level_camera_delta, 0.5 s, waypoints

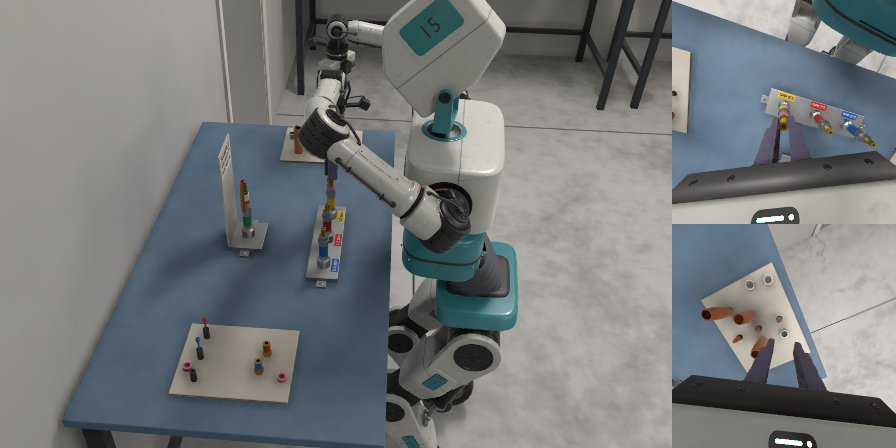R 12 1048 1923, 0 100 0, 60 0 80, 36. L -3 1009 1489, 0 100 0, 35 0 -94, 15. Base. Camera 2008, 1 62 78, 100 -1 0

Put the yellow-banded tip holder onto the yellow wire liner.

L500506500500501500485 B500500500
